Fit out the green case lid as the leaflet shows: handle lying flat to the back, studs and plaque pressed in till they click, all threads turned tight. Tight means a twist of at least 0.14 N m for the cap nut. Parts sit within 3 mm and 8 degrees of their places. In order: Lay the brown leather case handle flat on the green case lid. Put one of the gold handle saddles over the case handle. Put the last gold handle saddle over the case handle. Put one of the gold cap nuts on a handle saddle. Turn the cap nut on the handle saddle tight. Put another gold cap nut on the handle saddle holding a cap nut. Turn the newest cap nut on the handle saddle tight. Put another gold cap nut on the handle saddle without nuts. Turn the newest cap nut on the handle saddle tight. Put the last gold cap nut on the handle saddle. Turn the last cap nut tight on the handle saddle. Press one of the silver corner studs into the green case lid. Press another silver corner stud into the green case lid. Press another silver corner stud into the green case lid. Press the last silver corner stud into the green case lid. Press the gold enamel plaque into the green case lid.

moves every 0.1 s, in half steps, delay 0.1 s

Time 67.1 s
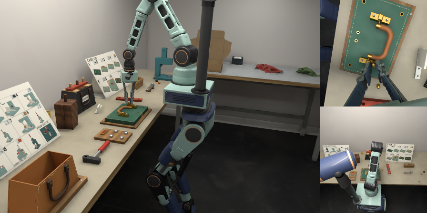C520 R458636648499600500401499484016e492486641

R503504501501618497500
R503504501500616500500
R503504501500618500500e481504462
R503504501501616497500
R502504499501618497500
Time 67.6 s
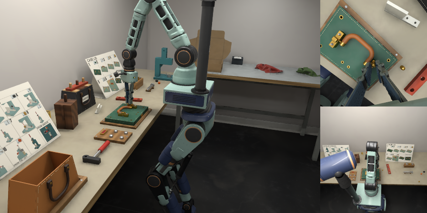C520 R457636647499600500442500581016e489486632

R503504501501618497500
R503506501499618498500
R503506501502616499500
R503506501502616499500
R503506501501618497500
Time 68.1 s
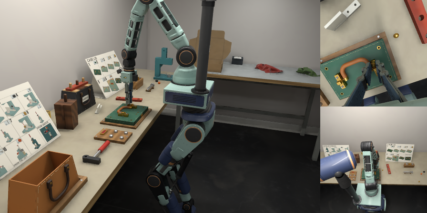C520 R457636647499600500548500588015e485487623

R503506501499616498500
R502506499502618499500
R502506499502618499500
R502506499501616497500e477522451
R503506501499616498500
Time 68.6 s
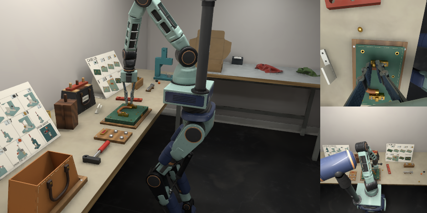C520 R457636647499600500600501494015e481489612

R503506501502618499500
R502506499502618499500
R502506499501618497500e478532448
R500506500501618497500
R500506500502618499500
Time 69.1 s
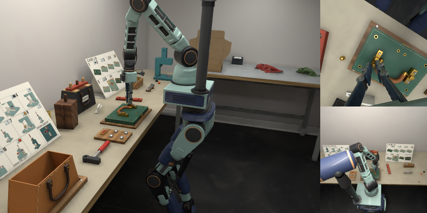C520 R457636647499600500538500407015e476495600

R501506502502616499500
R501506502500610500500e483532461
R500504500502568499500
R500500500502524499510
R500500500500504500508
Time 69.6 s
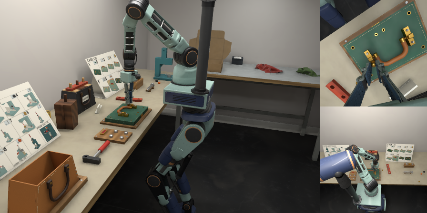C520 R457636647499600500446500416015e473502590

hold
hold
R502500499500490500500
R503500501499452498500
R503498501499412498500
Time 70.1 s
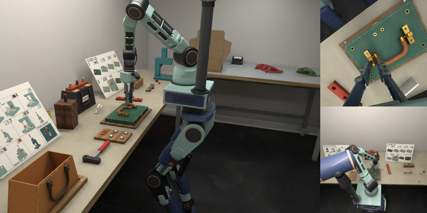C520 R457636647499600500447500415024e473502590

R500498500500394500500
R500498500500392500500
R501498502500392500500
R501500502500392500500e512478538
R501500502498390501500
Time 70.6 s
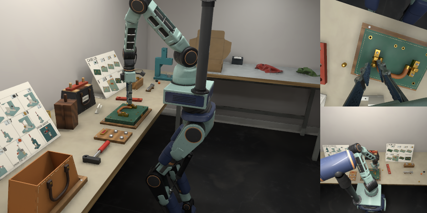C520 R458636647500600500538500407024e477495599

R499500503498390501500
R499500503500392500500
R498500501500390500500
R498500501500392500500e510490533
R496498501500392500500
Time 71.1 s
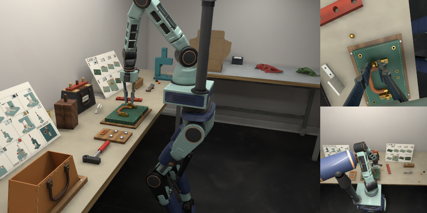C520 R458636648500600500599500486024e480490611

R497500499499392498500
R497500499497390499500
R497500499498392501500
R497500499500392500500
R499500496500390500500
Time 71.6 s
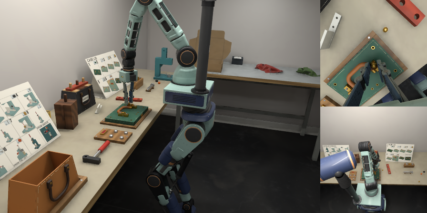C520 R457636648500600500562500578024e484487620

R497500497498400501500
R499500498498438501500
R500500500500478500500
hold
hold
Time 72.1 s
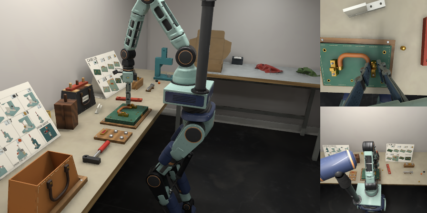C520 R456636647500600500497500600024e486486627

R500508500500500500500
R499514498500498500500
R499512498
R500504500500500500476
hold
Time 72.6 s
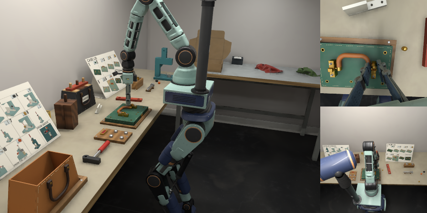C520 R456638647500600500496500600024e484488627

hold
hold
hold
hold
R500500500500502500500
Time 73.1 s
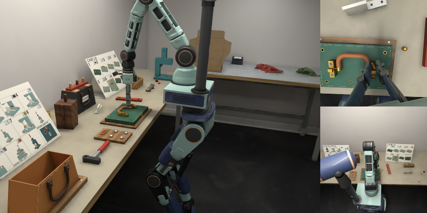C520 R456638647500600500496500600016e484488627

R500500500500520500500
R500500500500540500500
R501500502500548500500
R501500502500546500500
R500500500500528500500
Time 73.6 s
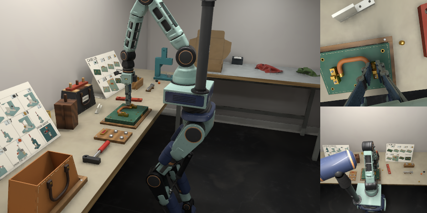C520 R456638647500600500520500598016e484488626

R500500500
hold
hold
R500500500500520500500
R501500502500540500500e494502479
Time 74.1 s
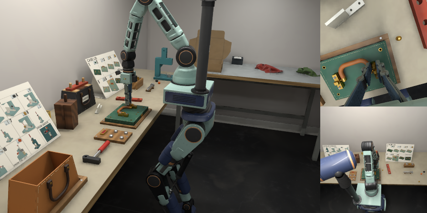C520 R456638648500600500534500594016e483488625

R501500502500546500500
R501500502502544499500
R503500501502528499500
hold
hold
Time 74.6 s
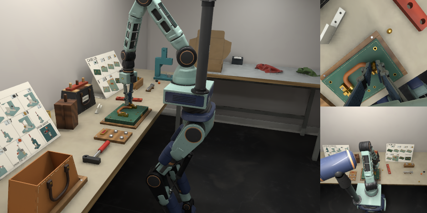C520 R456638648500600501562500578017e482489620

R500500500500500500510
R500500500500500500509
hold
hold
hold
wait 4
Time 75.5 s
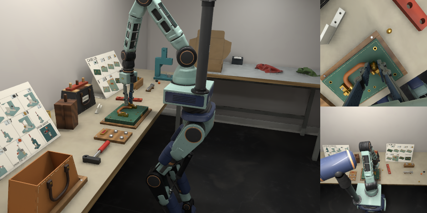C520 R456638648500600501562500578026e482489620

hold
R500484500
R502466506500500500503
R514452525500500500503
R525450550500500500503
R540466579
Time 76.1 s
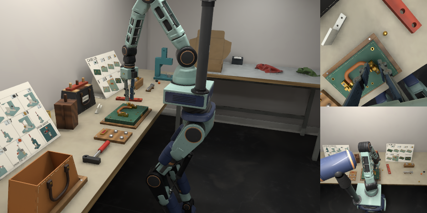C520 R459630652500600501562500578029e487485619

R549490597499498498500
R552500604
R553500606500498500500
R555500605500498500500
R554502604502498499500
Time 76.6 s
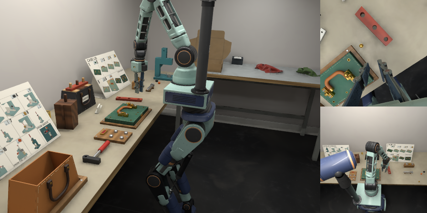C520 R472627679499600500561501579029e493483634

R553502606502498499500
R553500606502498499500
R551500602502498499500e505522558
R554500604502498499500e505526560
R553500606e511530562
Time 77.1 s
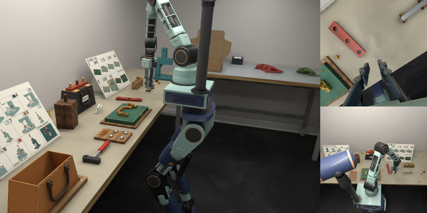C520 R487627708500600500559500580029e495488651

R552500604500498500500e513532563
R554500604e516534565
R552502604503498501500e520536563
R555502605
R555502605502498499500
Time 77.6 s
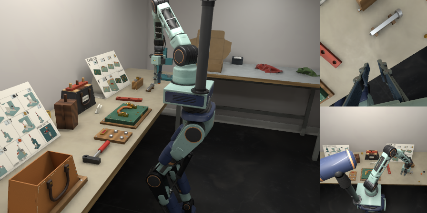C520 R502627737500600499558501582029e499498670

R552500604502498499500
R553500606503498501500
R554500604503498501500
R555502605
R553504606502498499500
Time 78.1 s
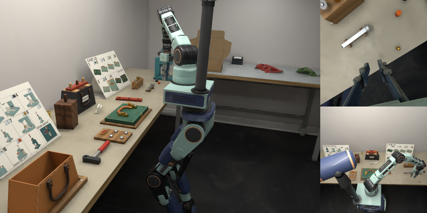C520 R518627765500600499556501583029e508513688

R551508602
R543532586503498501500
R530558563
R515558535
R503542514
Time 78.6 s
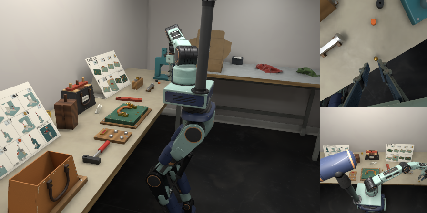C520 R529636787500600499555501583029e522540703

R497518503
hold
hold
hold
R500506500500508500500
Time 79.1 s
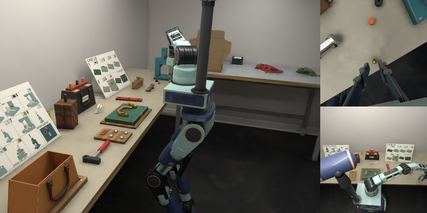C520 R529639788500600500555500583029e524545704

R503514501500516500500
R504528500500520500500
R504538500502520499500
R504538499500514500500
R500526500
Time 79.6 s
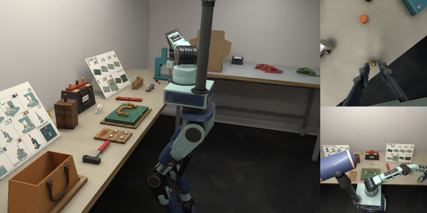C520 R530646788500600500567500574029e524548705

R500512500
hold
R500500500
R500500500502500499471
hold
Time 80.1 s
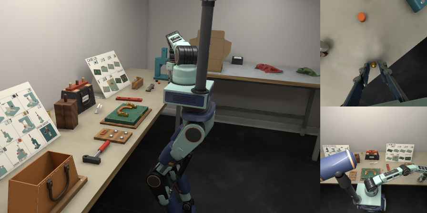C520 R530649788500600500568500574029e524551705

hold
hold
hold
hold
hold
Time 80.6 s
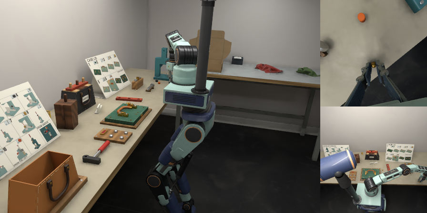C520 R530648788500600501568499574016e524550705

hold
R501484502
R501460502
R500426500e491458493
R499408498
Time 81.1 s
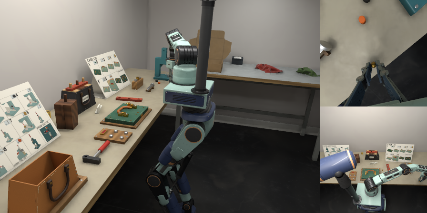C520 R530643788500600501568499574016e524547705

R500420500498498501500
R500448500
R501476502
hold
R502500499
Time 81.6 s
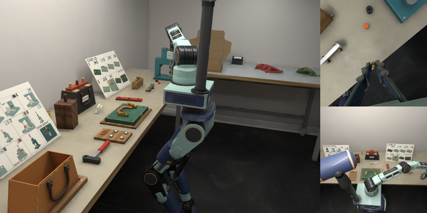C520 R530627788500600500567500574016e523539703

hold
R500500500
B499502500
B497507500
B495512500
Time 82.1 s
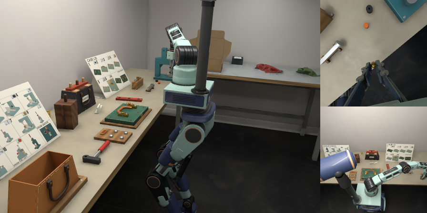C520 R530627788500600500567500574016e523539702

B493517500
B491521500
B489525500
B488529500
B487531500
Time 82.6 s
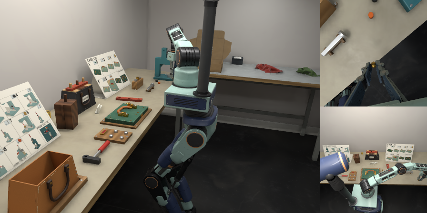C520 R531627775500600500567500574016e524539692

B486533500
B485535500
B485537500
B485537500
B486535500
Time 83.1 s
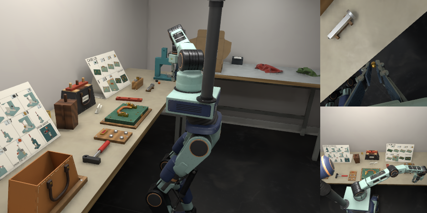C520 R533627755500600500567500574016e526539671

B486534500
B486532500
B487531500
B489528500
B490524500
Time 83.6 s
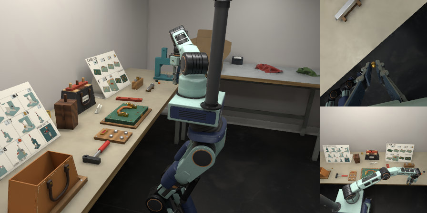C520 R535627735500600500567500574016e527539651

B492519500
B494514500
B496510500
B497506500
hold
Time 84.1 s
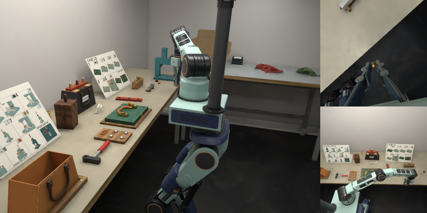C520 R535627726500600500567500574016e528539641

hold
hold
hold
hold
R489500487500488500500
R476500471500472500500
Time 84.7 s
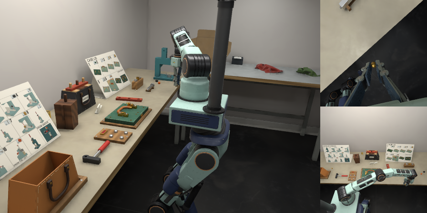C520 R535627726500600500567500574016e528539640

R457498448500450500500
R439498429500430500500
R429496413500418500500
R424496407499412498500
R424498407499412498500
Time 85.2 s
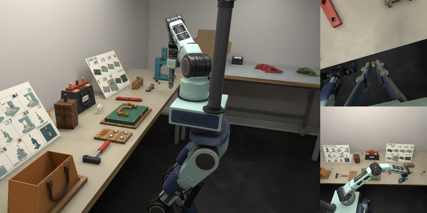C520 R522627710499600501521499598016e519520631

R424500407498412501500
R424500407498412501500
R425498409498412501500
R422498407498410501500e484460457
R425498409500410500500e484464459
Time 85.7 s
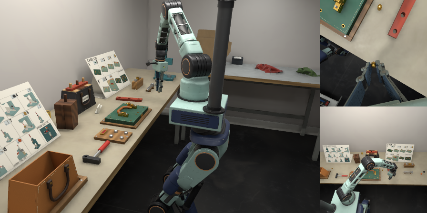C520 R501627685499600501440499580016e514503617

R428500410500412500500
R428498410498414501500
R426498410498414501500
R425500409500412500500
R432506415500416500500
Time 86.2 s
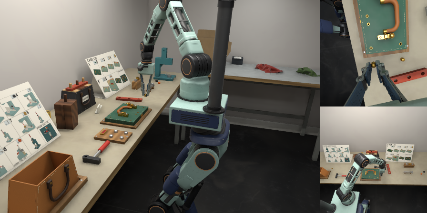C520 R480627659500600500400500507016e511494606

R443512428498428501500e493500494
R462522457498456501500e497510508
R485528484
R497520497
R500508500
